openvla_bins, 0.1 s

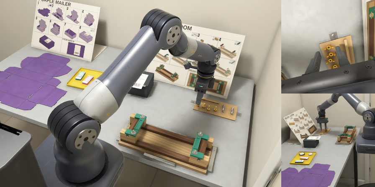R 262 21 1137, -2 78 63, 38 -58 72, 41. Base. Camera 789, 2 -77 -64

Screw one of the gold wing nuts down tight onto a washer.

128 132 132 128 128 128 95 128 128 128
